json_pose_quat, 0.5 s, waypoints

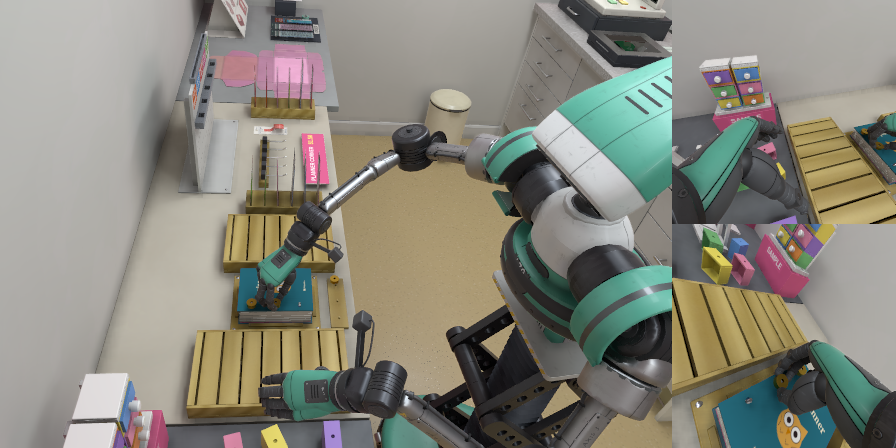R 558 -192 34, 3 2 -100, 85 52 3, 12, tips 9 37 123, 26 63 125, 5 64 124, -10 40 61, -21 39 55. L 547 114 171, 1 -56 -83, -100 0 -1, 96, tips 15 12 123, 21 -106 124, 4 -106 125, -13 -107 122, -28 -104 102. Base. Camera 640 632 1001, -18 -73 -65, -98 16 9
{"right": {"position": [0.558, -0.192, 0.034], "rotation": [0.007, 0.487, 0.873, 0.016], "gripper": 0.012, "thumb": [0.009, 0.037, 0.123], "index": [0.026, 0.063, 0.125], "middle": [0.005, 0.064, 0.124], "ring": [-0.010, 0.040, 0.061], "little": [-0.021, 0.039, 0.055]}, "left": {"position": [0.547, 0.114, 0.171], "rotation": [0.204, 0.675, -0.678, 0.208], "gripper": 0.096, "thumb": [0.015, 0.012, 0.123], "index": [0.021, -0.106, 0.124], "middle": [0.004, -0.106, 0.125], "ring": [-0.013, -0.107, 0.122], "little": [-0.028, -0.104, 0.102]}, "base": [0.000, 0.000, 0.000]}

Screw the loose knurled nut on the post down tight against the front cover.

{"right": {"position": [0.559, -0.189, 0.033], "rotation": [0.009, 0.630, 0.777, 0.015], "gripper": 0.000, "thumb": [0.022, 0.071, 0.105], "index": [0.021, 0.043, 0.117], "middle": [0.005, 0.045, 0.116], "ring": [-0.010, 0.041, 0.057], "little": [-0.021, 0.040, 0.052]}, "left": {"rotation": [0.203, 0.675, -0.678, 0.207]}}
